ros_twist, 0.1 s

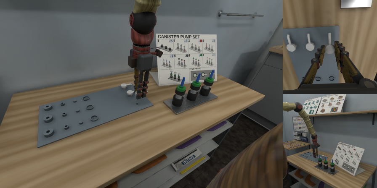R 600 45 79, 1 0 -100, -98 -21 -1, 29. Base. Camera 156 201 397, 76 -29 -57, -32 -95 6

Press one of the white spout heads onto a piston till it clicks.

twist: {linear: {x: -0.034, y: -0.139, z: 0.175}, angular: {x: 0.00, y: 0.00, z: 0.00}}
gripper: {position: 0.020}
cmd_vel: {linear: {x: 0.000, y: 0.000}, angular: {z: 0.00}}
